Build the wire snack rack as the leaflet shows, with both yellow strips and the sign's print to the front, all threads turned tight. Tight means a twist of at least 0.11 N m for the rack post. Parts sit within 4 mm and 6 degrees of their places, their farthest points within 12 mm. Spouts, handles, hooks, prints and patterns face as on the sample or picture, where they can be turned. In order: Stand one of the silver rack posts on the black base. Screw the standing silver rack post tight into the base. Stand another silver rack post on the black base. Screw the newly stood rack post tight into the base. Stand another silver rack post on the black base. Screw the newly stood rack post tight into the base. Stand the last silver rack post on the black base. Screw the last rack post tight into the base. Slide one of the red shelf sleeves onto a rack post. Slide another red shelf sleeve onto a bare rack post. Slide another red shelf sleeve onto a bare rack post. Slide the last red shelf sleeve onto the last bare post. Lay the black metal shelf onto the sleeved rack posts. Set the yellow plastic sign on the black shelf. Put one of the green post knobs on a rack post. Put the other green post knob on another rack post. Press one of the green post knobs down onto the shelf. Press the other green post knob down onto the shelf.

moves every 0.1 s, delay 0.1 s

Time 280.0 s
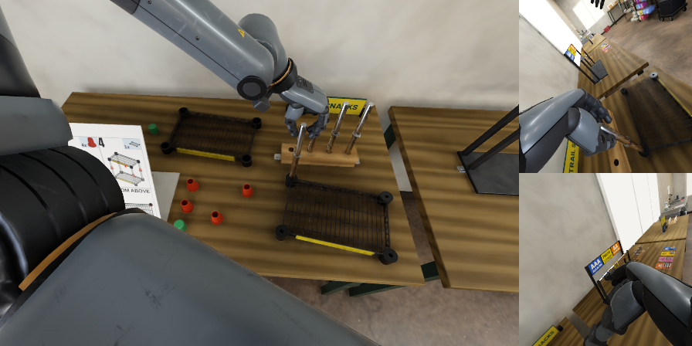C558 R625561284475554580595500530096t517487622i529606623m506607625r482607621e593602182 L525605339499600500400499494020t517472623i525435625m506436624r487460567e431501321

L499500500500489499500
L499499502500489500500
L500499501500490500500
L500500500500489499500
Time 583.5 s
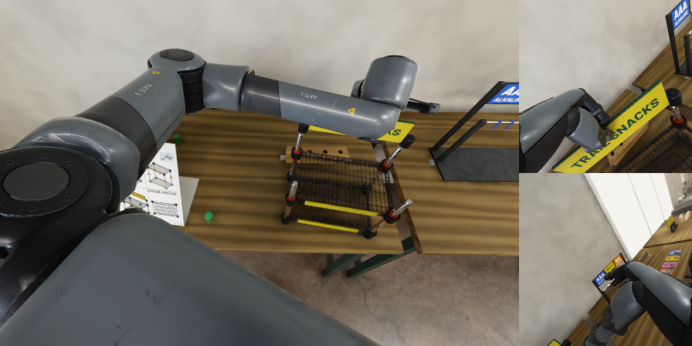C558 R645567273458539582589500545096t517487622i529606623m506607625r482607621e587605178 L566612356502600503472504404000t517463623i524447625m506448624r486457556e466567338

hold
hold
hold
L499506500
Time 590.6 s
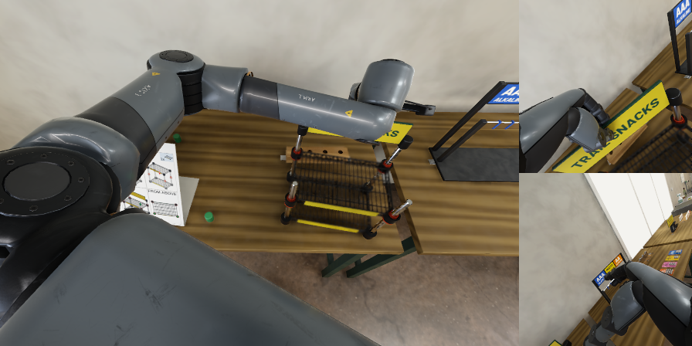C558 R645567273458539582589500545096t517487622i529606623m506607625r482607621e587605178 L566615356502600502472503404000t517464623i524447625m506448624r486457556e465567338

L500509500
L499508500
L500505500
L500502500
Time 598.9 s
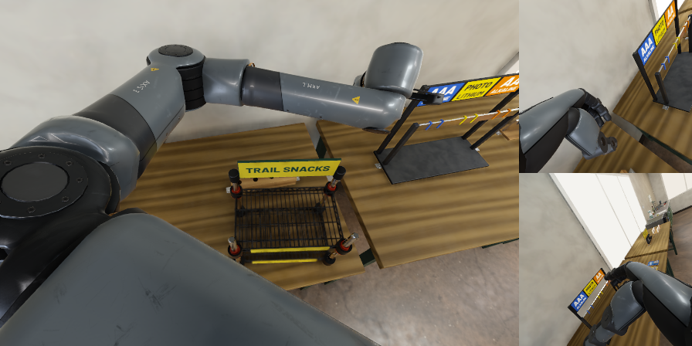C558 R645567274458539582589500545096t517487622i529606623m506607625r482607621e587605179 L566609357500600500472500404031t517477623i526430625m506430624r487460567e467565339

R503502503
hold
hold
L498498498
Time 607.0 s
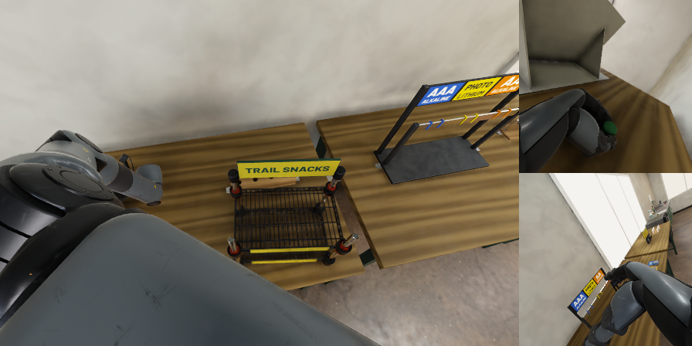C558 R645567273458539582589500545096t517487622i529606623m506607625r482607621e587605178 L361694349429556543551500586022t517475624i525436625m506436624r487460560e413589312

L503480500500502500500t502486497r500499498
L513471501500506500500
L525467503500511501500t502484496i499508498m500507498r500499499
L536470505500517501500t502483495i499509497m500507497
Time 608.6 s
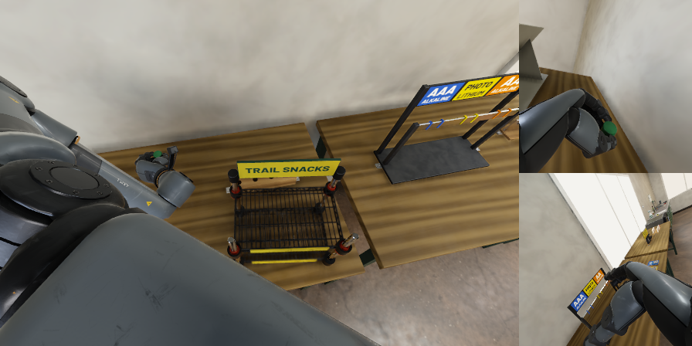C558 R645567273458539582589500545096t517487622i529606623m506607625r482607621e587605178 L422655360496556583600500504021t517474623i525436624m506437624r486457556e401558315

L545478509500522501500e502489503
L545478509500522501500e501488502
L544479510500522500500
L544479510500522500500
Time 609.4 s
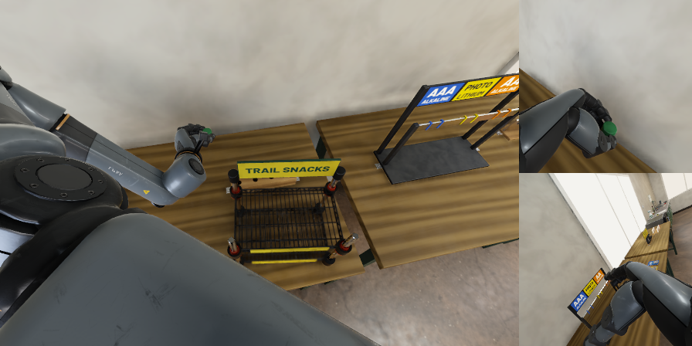C558 R645568273458539582589500545096t517487622i529606623m506607625r482607621e587605178 L463636367548556568582500442021t517474623i525436624m506437624r486457556e401548316

L545478511500522500500
L543479511500521500500
L539480510500520500500
L530485508500515500500
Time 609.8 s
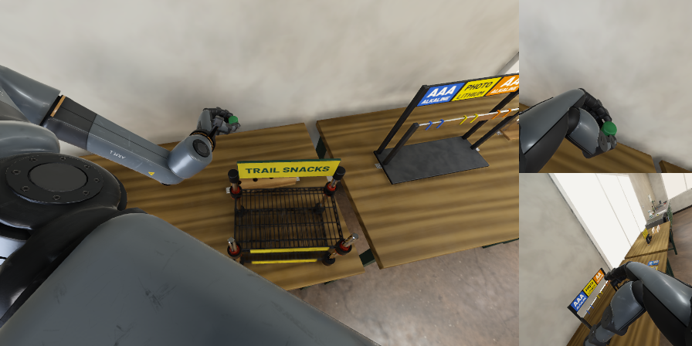C558 R645568273458539582589500545096t517487622i529606623m506607625r482607621e586605178 L484627371567556549559500419021t517474623i525436624m506437624r486457556e401544316

L520490506500510500500
L509495503
hold
hold
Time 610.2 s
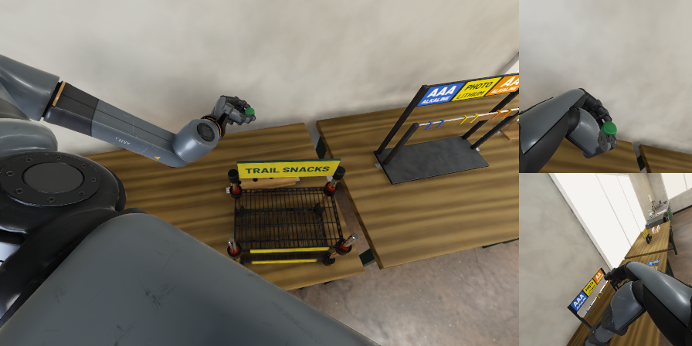C558 R645568273458539582589500545096t517487622i529606623m506607625r482607621e586605178 L493622373574556538545500411021t517474623i525436624m506437624r486457556e402542317

L500500500500500500500
hold
B500500500
B494500501
B484500501
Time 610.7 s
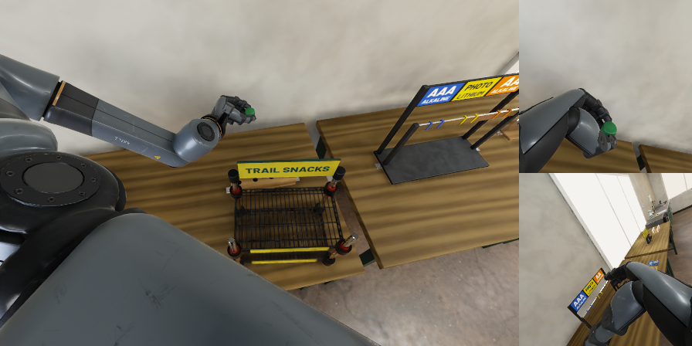C558 R645568273458539582589500545096t517487622i529606623m506607625r482607621e586605178 L494622373574556538545500411021t517474623i525436624m506437624r486457556e402542317

B472500499
B461501493
B451501491
B444502493
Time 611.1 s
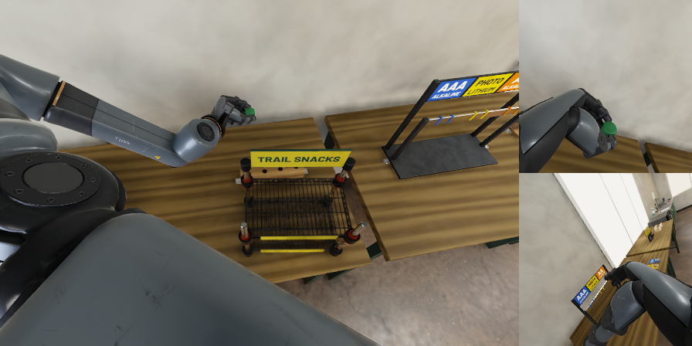C558 R645568273458539582589500545096t517487622i529606623m506607625r482607621e586605177 L494622373574556537545500411021t517474623i525436624m506437624r486457556e402542316

B439502496
B436502498
B434502501
B436502502
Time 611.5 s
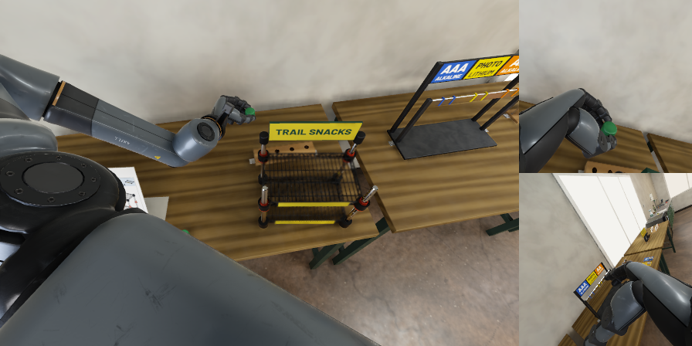C558 R645568273458539582589500545096t517487622i529606623m506607625r482607621e588605181 L493622373574556538545500411021t517474623i525436624m506437624r486457556e404542320

B439502503
B446502504
B453502505
B463502506
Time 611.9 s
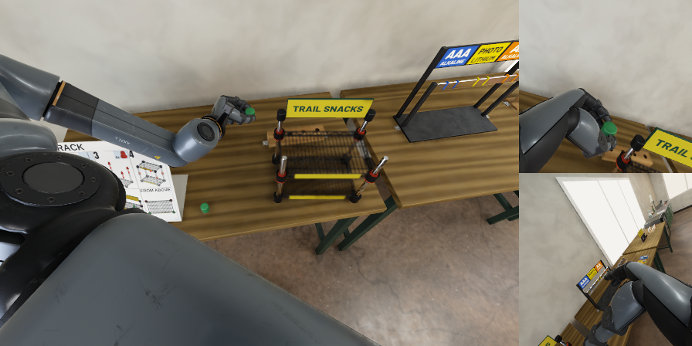C558 R645567274458538582589500545096t517487622i529606623m506607625r482607621e588605182 L494622373574555538545501411021t517474623i525436624m506437624r486457556e404543321

B474502506
B486502505
hold
hold
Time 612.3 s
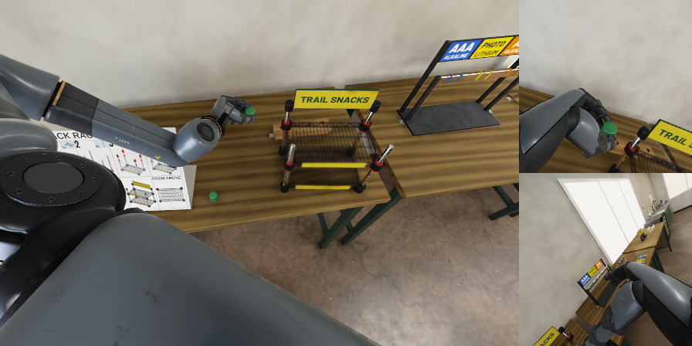C558 R645567274458538582589500545096t517487622i529606623m506607625r482607621e587605179 L494622373574555538545500411021t517474623i525436624m506437624r486457556e403543318

hold
hold
L499499498t501483496m500506498
hold
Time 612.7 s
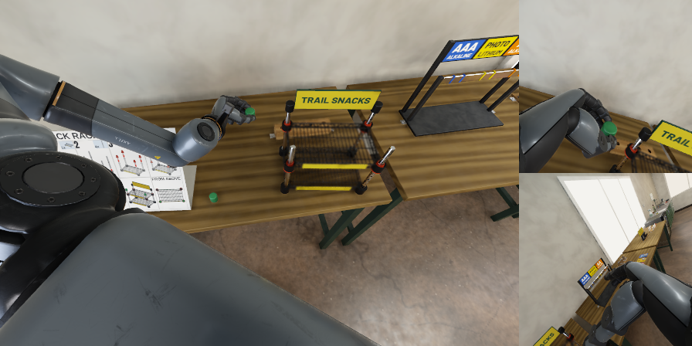C558 R645568273458539582589500545096t517487622i529606623m506607625r482607621e586605178 L493622373574556538545500411021t517474623i525436624m506437624r486457556e402542317

hold
hold
hold
L506501495500506500500 B500500500
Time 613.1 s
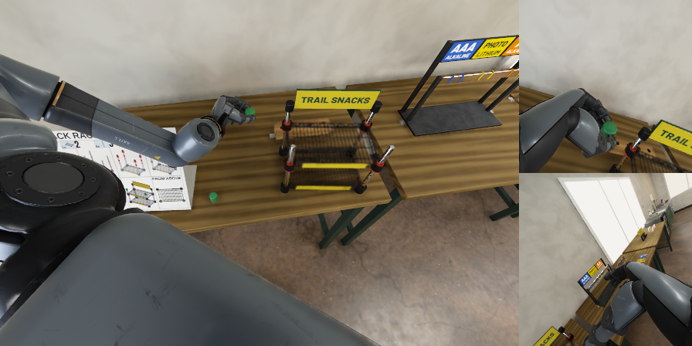C558 R645568273458539582589500545096t517487622i529606623m506607625r482607621e586605178 L493622373574556538545500411022t517474623i525436624m506437624r486457556e402543317

L512501487500514500500
L519502480500522501500
L525503475499527501500
L527503474499529501500
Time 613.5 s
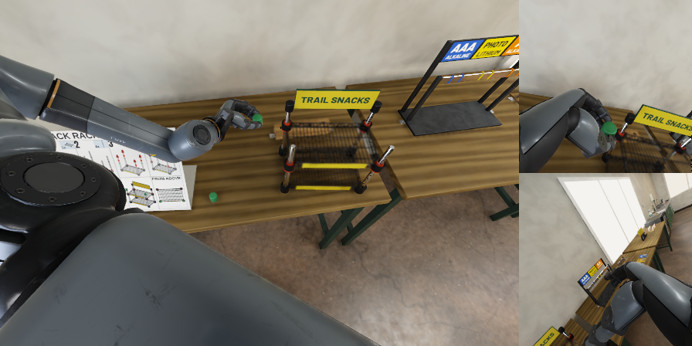C558 R645568273458539582589500545096t517487622i529606623m506607625r482607621e587605178 L500623366581556519523501403022t517474623i525436624m506437624r486457556e401542316

L525504477499527501500
L519504483499521501500
L512502489499514501500
L506500493500508500500
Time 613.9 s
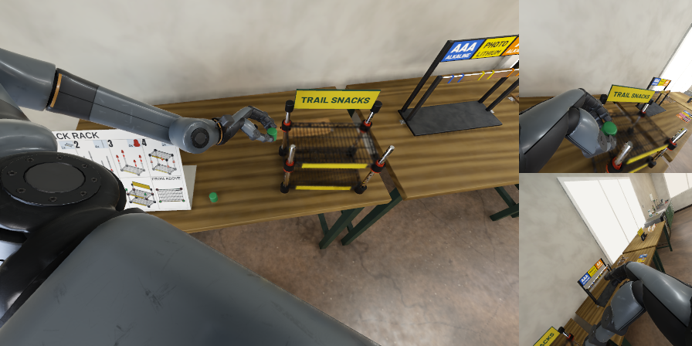C558 R645568273458539582589500545096t517487622i529606623m506607625r482607621e586605178 L510624355582556488486500401022t517474624i525436624m506437624r486457556e402542317

hold
L501500499
L501500500
hold
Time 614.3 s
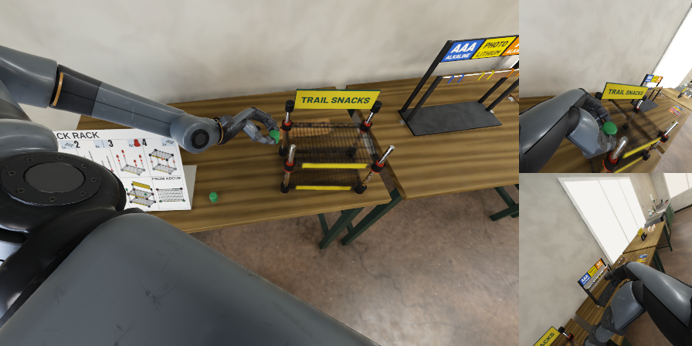C558 R645568273458539582589500545096t517487622i529606623m506607625r482607621e587605178 L511624355582556486484500401022t517474624i525436624m506437624r486457556e403542318

hold
L509501498499500501500
L519502497
L526503496
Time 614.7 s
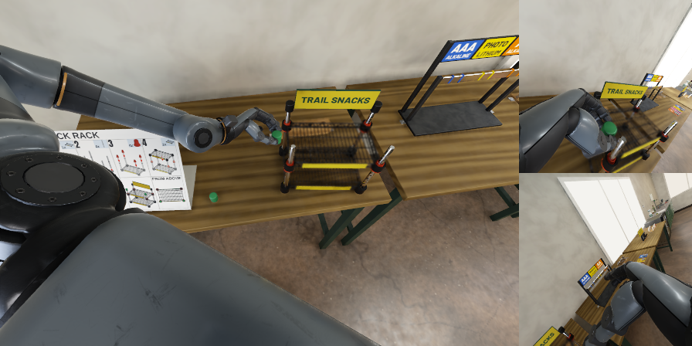C558 R645567273458539582589500545096t517487622i529606623m506607625r482607621e587605178 L513624354581556486483499401022t517474623i525436624m506437624r486457556e403543318

L527504496500500501500
L523506497
L517508497
L508509498
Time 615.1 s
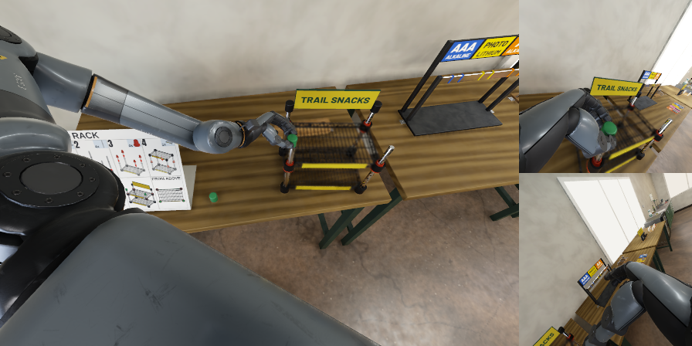C558 R645568273458539582589500545096t517487622i529606623m506607625r482607621e586605178 L523626352581557485483499401022t517474623i525436624m506437624r486457556e409548324

L502509499
L499506501
L500503501
hold
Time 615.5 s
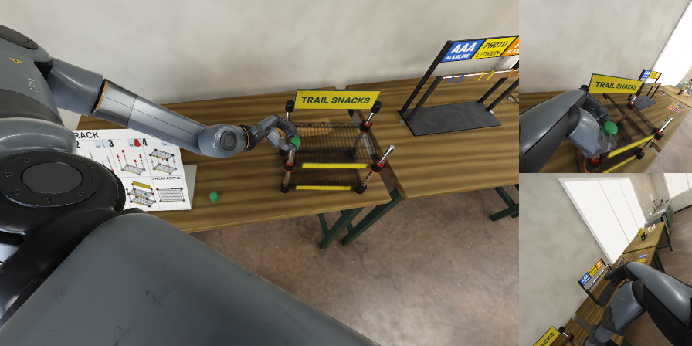C558 R645567274458539582589500545096t517487622i529606623m506607625r482607621e587605178 L525629353581557486483499401021t518474624i525436624m506437624r486457556e412551326

hold
Lt500487497i500507498m500504499
Lt500496499i500502499m500501499
Lt500501500i500499500m500499500
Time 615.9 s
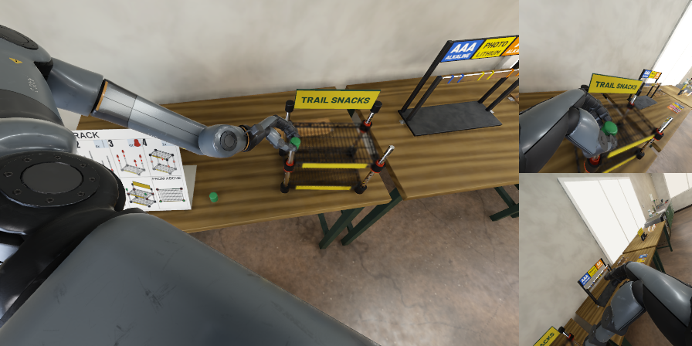C558 R645568273458539582589500545096t517487622i529606623m506607625r482607621e587605178 L525629352581557486483499401022t518475624i525436625m506438624r486457556e411551326

Li500499500m500498500
Lt499501500i500498500m500498500
Lt499502500i500498500m500497500
Lt499505500i501494500m500493501r500501502
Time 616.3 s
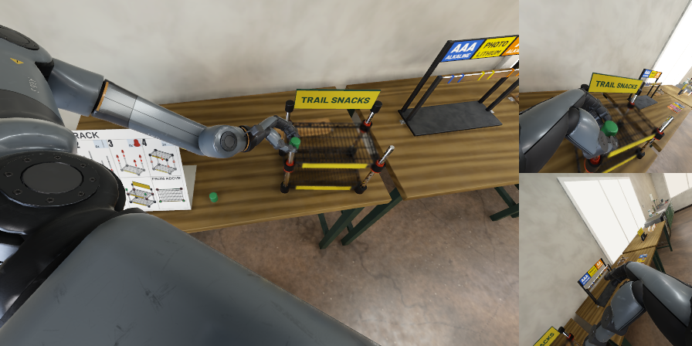C558 R645568273458539582589500545096t517487622i529606623m506607625r482607621e586605178 L525630352581557486483499401026t518477624i525434625m506435624r486457556e411551326

Lt499508500i501491500m500490501r500501505
Lt500505500m500491501r500502506
Lt500502500m500495500r500502506
Lt500499500r500501505
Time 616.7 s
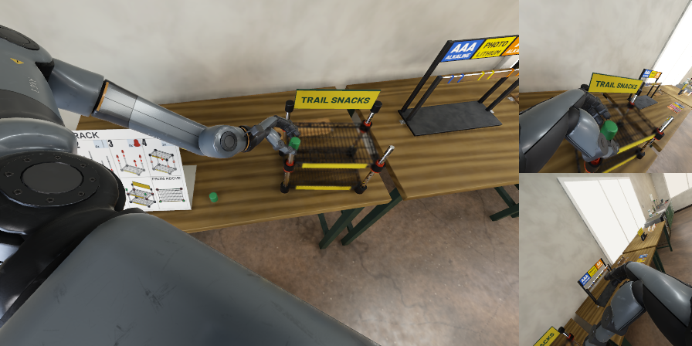C558 R645568273458539582589500545096t517487622i529606623m506607625r482607621e587605178 L525630352581557486483499401043t517484624i526425625m506425625r487460562e411551326

Lr500500504
L498499500
L491495501
L482492502500499501500t500502500i500498500m500498500
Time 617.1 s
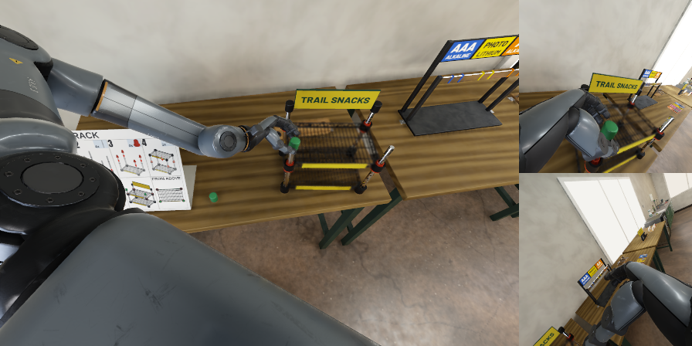C558 R645568273458539582589500545096t517487622i529606623m506607625r482607621e586605178 L523629352581557486483499401042t517483624i526424625m506424624r487460566e410550325

L469495500500494500500
L461503496500488500500i500498500m500498500
L462517489500481499500
L466530485500475500500e499516500
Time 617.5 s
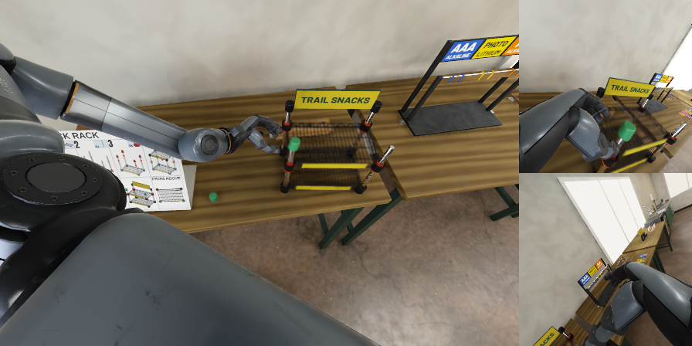C558 R645568273458539582589500545096t517487622i529606623m506607625r482607621e587605178 L511629352582558496496499400046t517484624i526422625m506422624r487460566e404546320

L468537483500471500500e506527506
L469538483500471500500
L469538483500471500500
L468538483500471501500
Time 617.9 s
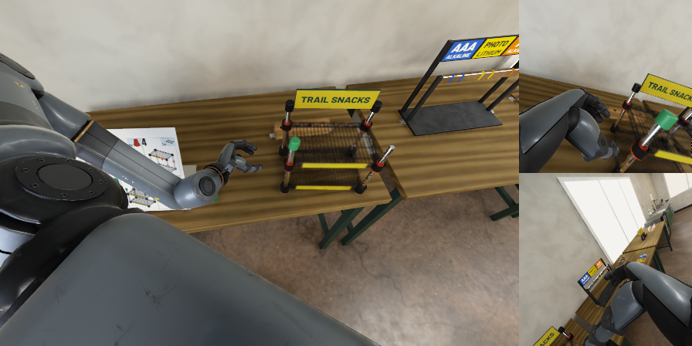C558 R645567273458539582589500545096t517487622i529606623m506607625r482607621e586605178 L496644346576558529537498407046t517484624i526422625m506422624r487460566e405556320

L469538483501471501500
L470538483501470500500
L471537483500470500500
L471537484500471500500
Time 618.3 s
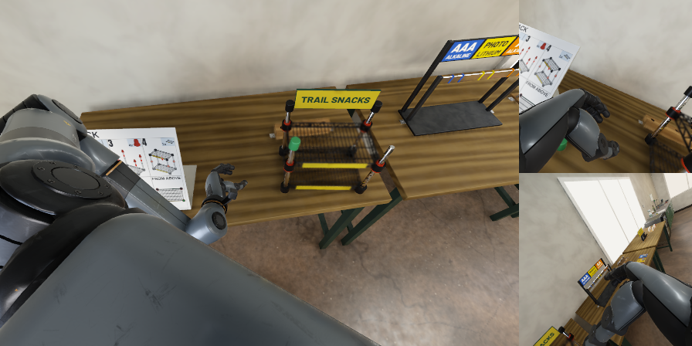C558 R645567273458539582589500545096t517487622i529606623m506607625r482607621e587605178 L480662340552559561576499435046t517484624i526422625m506422624r487460566e411580317

L470537485500471500500
L470537485500471500500
L472535486499472500500
L475532488499475500500
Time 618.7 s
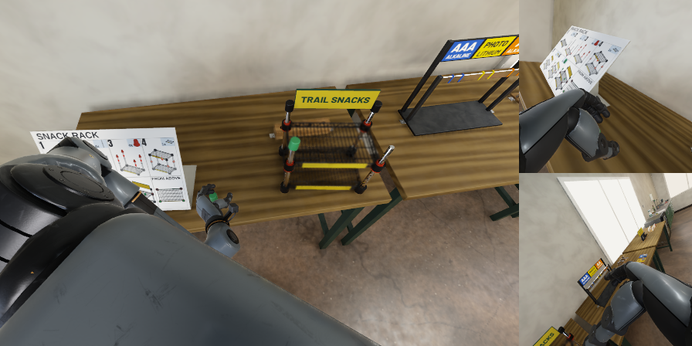C558 R645567273458539582589500545096t517487622i529606623m506607625r482607621e587605178 L468675334526560576595500468046t517484624i526422625m506422624r487460566e415592311

L482523492500481500500
L489514495500488500500
L494507497499494500500
L498503499
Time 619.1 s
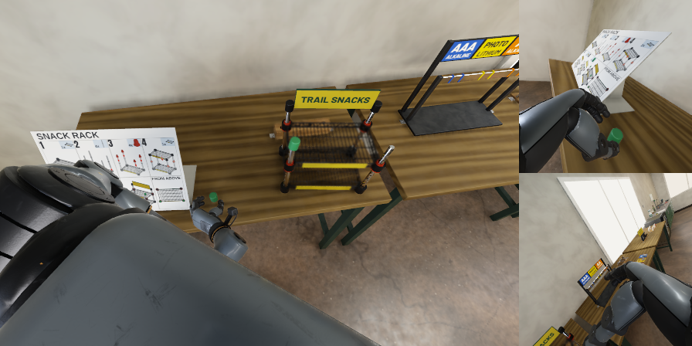C558 R645567273458539582589500545096t517487622i529606623m506607625r482607621e587605178 L460684331507560580600500492046t517484624i526422625m506422624r487460566e418601304

L499501500500499500500
hold
hold
hold
L500506506
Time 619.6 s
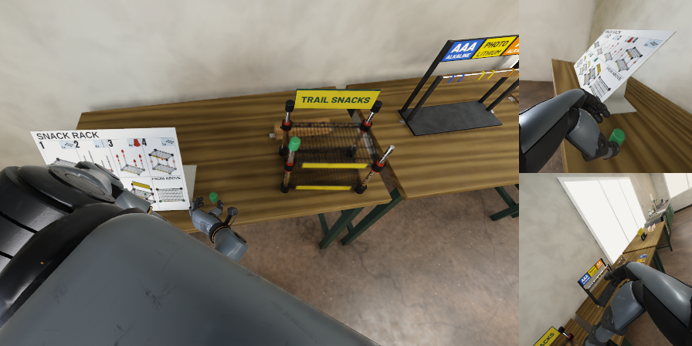C558 R645567273458539582589500545096t517487622i529606623m506607625r482607621e587605178 L460685331505560580600500493046t517484624i526422625m506422624r487460566e418602304

L500513512
L501515517
L501513518
L500511516
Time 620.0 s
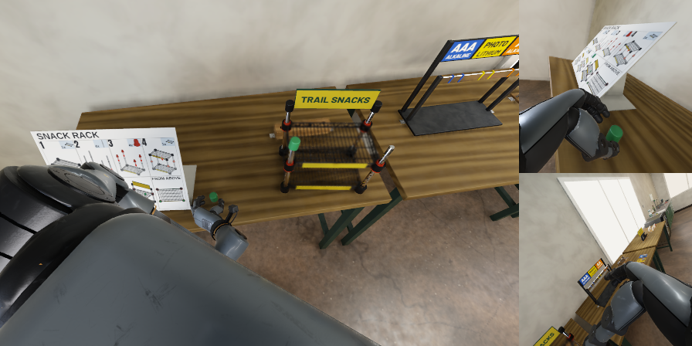C558 R645567273458539582589500545096t517487622i529606623m506607625r482607621e587605178 L460689335505560580600500493046t517484624i526422625m506422624r487460566e421603304

L500508511
L500504505
hold
hold
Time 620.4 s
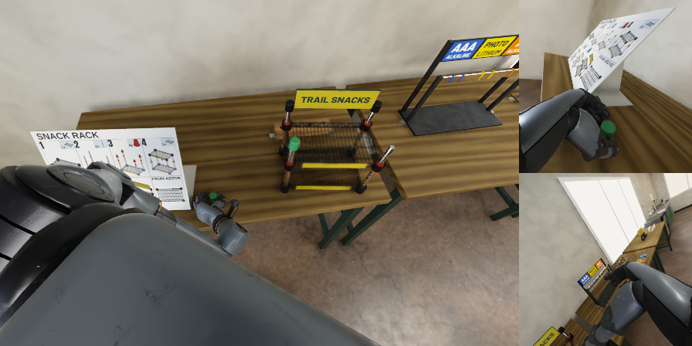C558 R645567273458539582589500545096t517487622i529606623m506607625r482607621e587605178 L460693340505560580600500493046t517484624i526422625m506422624r487460566e423604305

Lt500496500i500502500m500502500
Lt500494500i500505500m500505500
hold
Lt500495500i500505500m500505500
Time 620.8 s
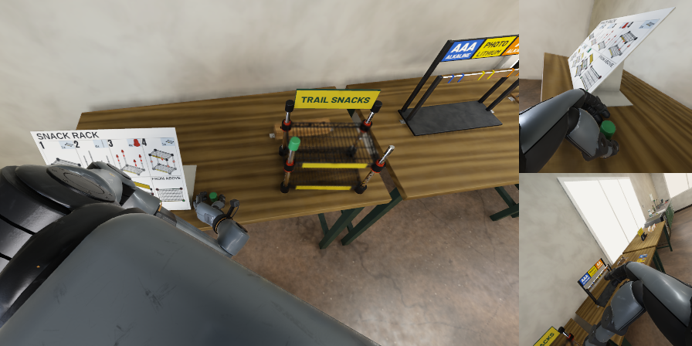C558 R645567273458539582589500545096t517487622i529606623m506607625r482607621e587605178 L460693340505560580600500493042t517481624i526424625m506423624r487460566e423604305

Lt500496500i500504500m500505500
Lt500496500i500504500m500505500
Lt500496500i500504500m500505500
Lt500495500i500504500m500505500
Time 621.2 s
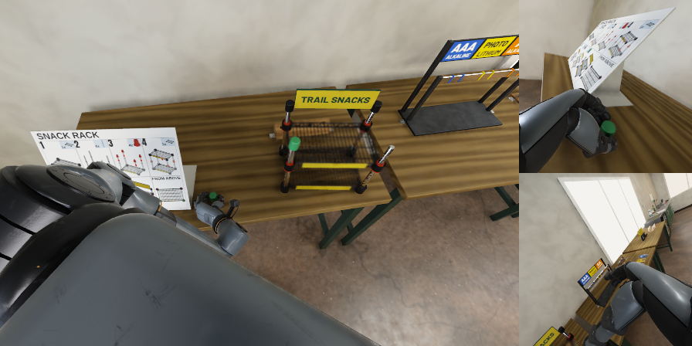C558 R645567273458539582589500545096t517487622i529606623m506607625r482607621e587605178 L460693340505560580600500493031t517476624i526430625m506428625r487460566e423604305

Lt500495500i500504500m500505500
Lt500498500i500502500m500505500
Lt500501500i500499500m500506500
Lt500495499i500502500m500502499
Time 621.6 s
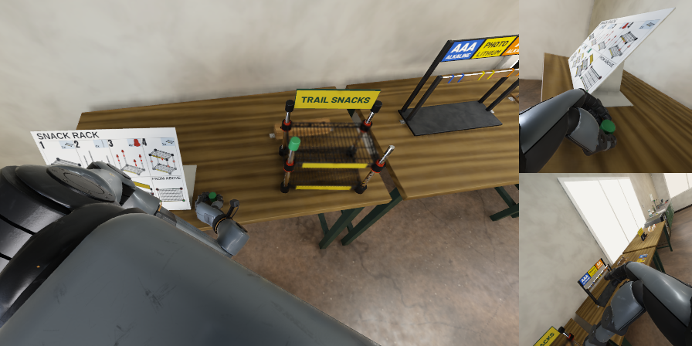C558 R645567273458539582589500545096t517487622i529606623m506607625r482607621e587605178 L460693340505560580600500493025t517474624i525432625m506432625r487460566e423604305

Lt501488497i500505499m500504498r500500498
Lt501482495i499508498m500506497r500500497
Lt502482495i499509498m500508497
Lm500509497r500500497
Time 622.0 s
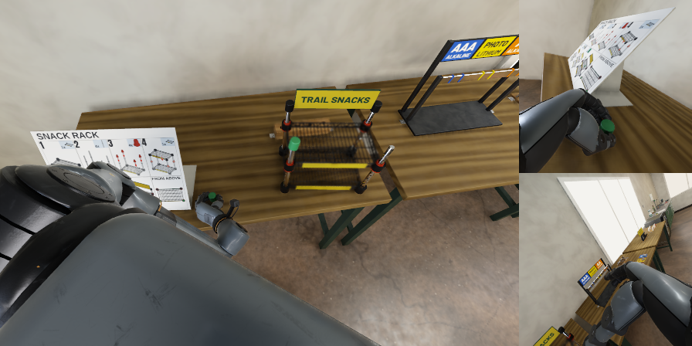C558 R645567273458539582589500545096t517487622i529606623m506607625r482607621e587605178 L460693340505560580600500493022t517471623i525433625m506432625r487460564e423604305

Li499509497r500500497
Lt502484495
Lr500500497
L501499500
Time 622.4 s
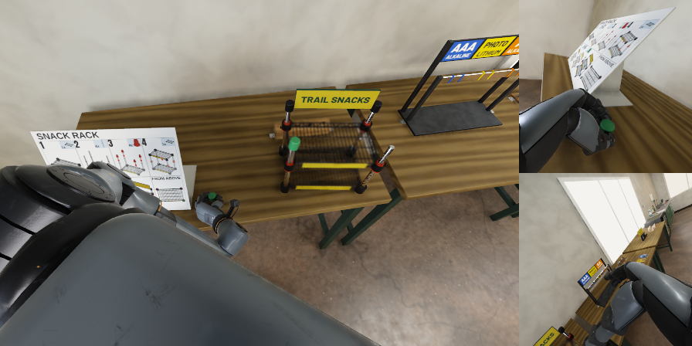C558 R645567273458539582589500545096t517487622i529606623m506607625r482607621e587605178 L460693340505560580600500493021t517470623i525433624m506432625r487460561e423604305

L501490500
L501478500500502500500t502487496i499508498m500508497r500499498
L506465500500509500500t501489497i499506499m500506498
L513456501500517500500t501488497m500507498
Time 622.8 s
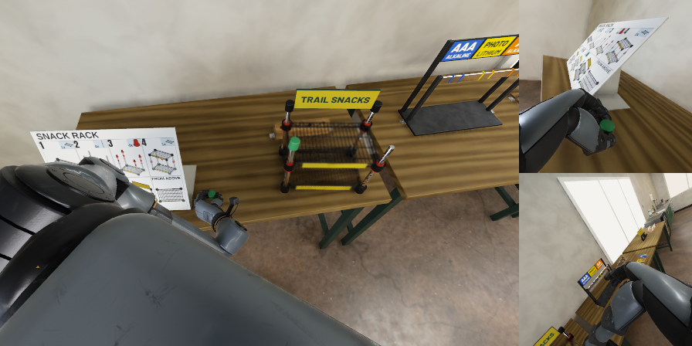C558 R645567273458539582589500545096t517487622i529606623m506607625r482607621e587605178 L461686340508561579600500490021t517471623i525434624m506432624r487459558e420601306

L519453502500525500500t502486496i499508498r500499499
L523454503500531501500t502484495m500508497
L525454503500534501500i499509498m500509497r500499499
L526454503500535501500
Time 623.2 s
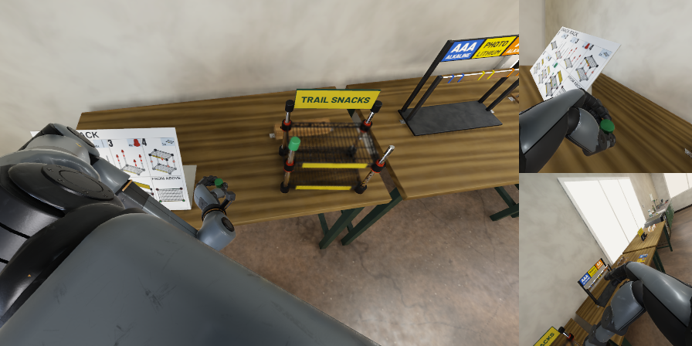C558 R645567273458539582589500545096t517487622i529606623m506607625r482607621e587605178 L472664341542561567585500447021t517470623i525433625m506432625r487458557e409581315

L527453504500536501500
L527453504500536500500
L527454504500535500500
L527454504500535500500
